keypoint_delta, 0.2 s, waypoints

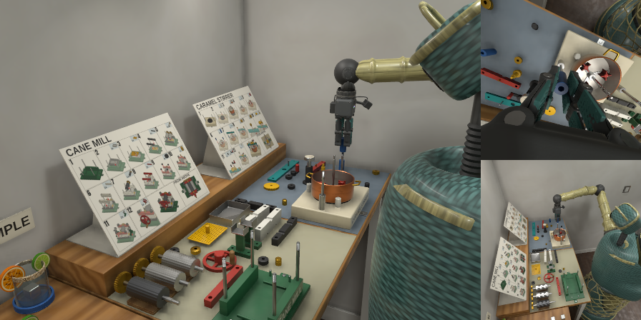R 345 420 1336, 0 100 -1, -40 -1 -92, 18. Base. Camera 632, -1 34 94, 100 3 0

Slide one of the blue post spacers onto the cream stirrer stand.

R500505500498500496503500506 B500500500
